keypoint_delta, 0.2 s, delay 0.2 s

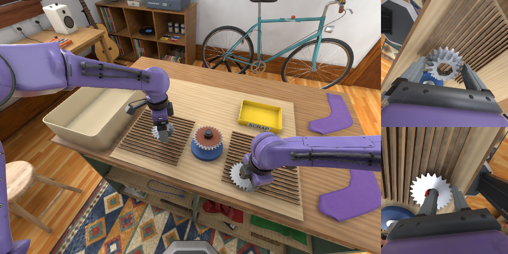R 202 567 226, 0 100 0, 19 0 -98, 39. L -104 487 401, 0 100 0, -20 1 98, 89. Base. Head 0 50. Camera 1431, 0 77 64, 100 0 0

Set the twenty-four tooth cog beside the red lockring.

R500504499507501463492501540 L491566499501500492497501511 B500500500
